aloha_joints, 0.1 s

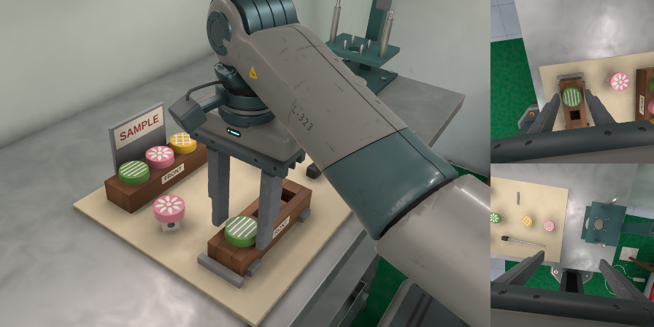R joints 113 7 -79 103 -64 98 -80, 436 72 244, 0 0 -100, 0 -100 0, 128. L joints -13 81 30 112 88 -109 109, 401 600 63, 0 0 -100, 100 2 0, 58. Torso joints 614. Base. Camera 158 953 464, 46 -67 -58, -81 -59 4
[-0.222, 1.411, 0.522, 1.951, 1.528, -1.907, 1.902, 0.46, 1.971, 0.128, -1.373, 1.804, -1.123, 1.705, -1.394, 1.00, 0.614, 0.000, 0.000, 0.000]

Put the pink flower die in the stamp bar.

[-0.198, 1.457, 0.523, 1.931, 1.576, -1.917, 2.048, 0.46, 1.971, 0.128, -1.373, 1.804, -1.123, 1.705, -1.394, 1.00, 0.614, 0.000, 0.000, 0.000]
